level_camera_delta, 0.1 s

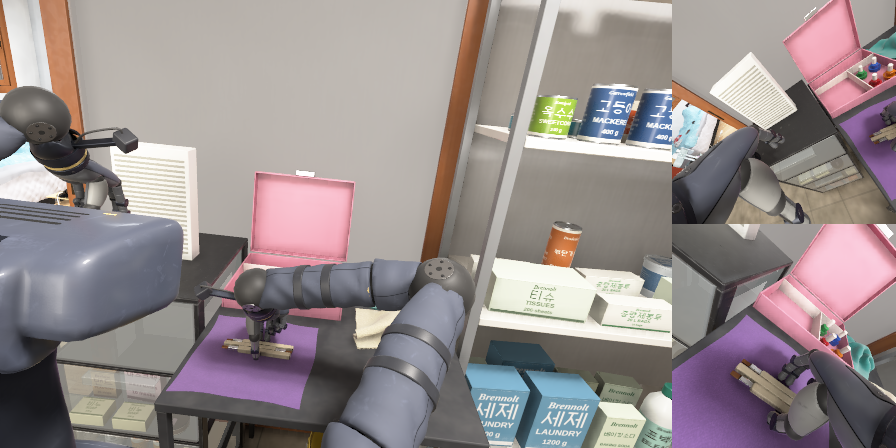R -117 527 676, 0 100 0, 7 0 100, 46, tips 15 16 124, 23 77 125, 6 78 125, -10 40 67, -21 39 60. L -379 258 611, 0 100 0, 7 0 -100, 96, tips 15 12 123, 23 -106 124, 6 -106 125, -11 -40 71, -21 -38 69. Base. Camera 545, 3 33 94, 100 -9 0

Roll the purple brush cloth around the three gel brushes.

R500500500500500500501t500500500i500500500m500500500r500500500l501500499 L500500500t500500500i499500500m500500500r500500496l500499492
